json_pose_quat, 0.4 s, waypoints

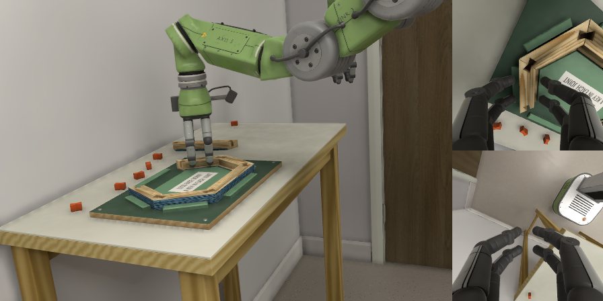R 301 -510 111, 0 0 -100, -47 88 0, 17, tips 18 -17 147, 18 16 147, -18 16 146, -18 -17 147. L 473 92 37, 0 0 -100, -49 87 0, 41, tips 18 28 146, 18 -29 146, -18 -29 146, -18 28 146. Base. Camera -62 1024 326, 44 -86 -25, -90 -43 -9
{"right": {"position": [0.301, -0.510, 0.111], "rotation": [0.000, 0.243, -0.970, 0.000], "gripper": 0.017, "thumb": [0.018, -0.017, 0.147], "index": [0.018, 0.016, 0.147], "middle": [-0.018, 0.016, 0.146], "ring": [-0.018, -0.017, 0.147]}, "left": {"position": [0.473, 0.092, 0.037], "rotation": [0.002, -0.255, 0.967, 0.000], "gripper": 0.041, "thumb": [0.018, 0.028, 0.146], "index": [0.018, -0.029, 0.146], "middle": [-0.018, -0.029, 0.146], "ring": [-0.018, 0.028, 0.146]}, "base": [0.000, 0.000, 0.000]}

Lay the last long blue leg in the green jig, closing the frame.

{"right": {"middle": [-0.018, 0.017, 0.147]}, "left": {"position": [0.484, 0.070, 0.063], "rotation": [0.002, -0.236, 0.972, 0.001], "index": [0.018, -0.029, 0.147], "ring": [-0.018, 0.029, 0.146]}}
